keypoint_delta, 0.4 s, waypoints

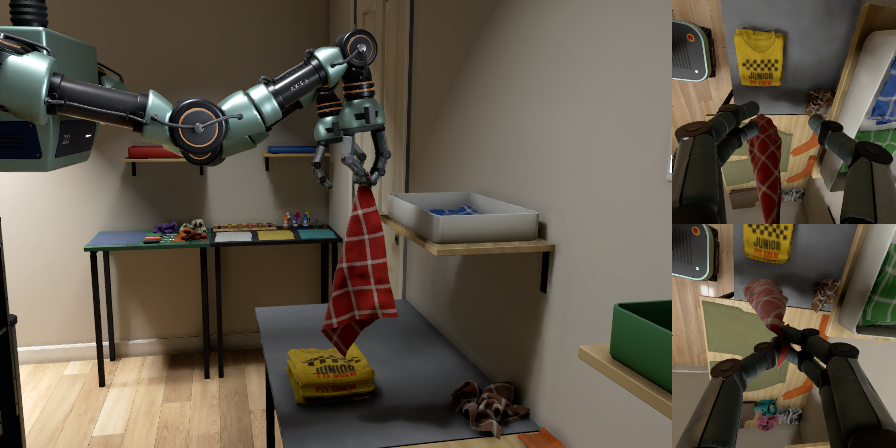R 63 115 1139, 13 99 5, 91 -14 39, 0, tips 0 -6 146, 12 7 146, -12 4 147. L 14 148 1377, 17 98 -4, 96 -16 22, 50, tips 0 34 145, 12 -33 147, -12 -33 146. Base. Camera 1413, 0 18 98, 100 -1 0

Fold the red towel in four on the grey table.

R498498511500501498500501498t500526485i500482491m500478488 L498500511500501498500501497t500500500i500500500m500500500 B486586533
